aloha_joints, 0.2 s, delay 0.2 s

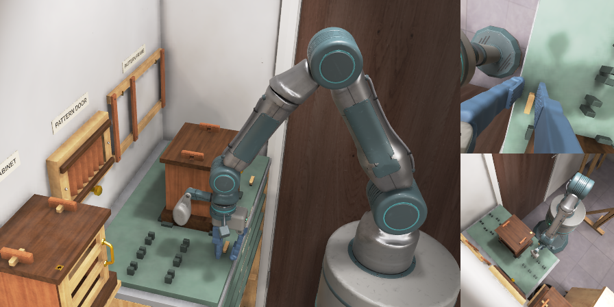R joints -36 24 127 0 29 102, 371 246 30, 0 0 -100, 91 41 0, 24. Torso joints 159. Base. Camera -259 1067 967, 51 -68 -52, -78 -62 5
[-0.626, 0.422, 2.217, -0.003, 0.499, 1.772, 0.27, 0.159, 0.000, 0.000, 0.000]

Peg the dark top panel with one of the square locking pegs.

[-0.626, 0.422, 2.221, -0.004, 0.496, 1.773, 0.01, 0.158, 0.000, 0.000, 0.000]
